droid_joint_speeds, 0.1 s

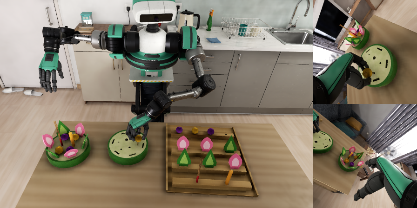R joints 101 107 -71 121 -88 75 -165, 393 -439 1093, 0 0 -100, 100 0 0, 96, tips 15 -12 123, 21 106 124, 4 106 125, -13 107 122, -28 104 102. L joints 68 14 -57 77 71 -69 -45, 561 -64 911, 21 0 -98, -1 100 0, 28, tips 16 -23 124, 24 -66 126, 7 -66 125, -10 -42 59, -21 -40 54. Torso joints 245. Base. Camera 1265 -19 1630, -80 4 -60, 2 100 3

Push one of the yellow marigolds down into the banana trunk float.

[0.00, 0.00, 0.00, 0.00, 0.00, 0.00, 0.00, 0.00, 0.000, 0.000, 0.000, 0.000, 0.000, 0.000, 0.000, 0.000, 0.000, 0.000, 0.000, 0.000, 0.000, 0.000, 0.000, -0.01, 0.00, 0.00, -0.01, -0.01, 0.01, -0.01, 0.86, 0.000, 0.000, 0.000, 0.000, 0.000, 0.000, 0.000, 0.000, 0.000, 0.000, 0.000, 0.000, 0.000, 0.000, 0.000, 0.000, 0.000, 0.000, 0.00]
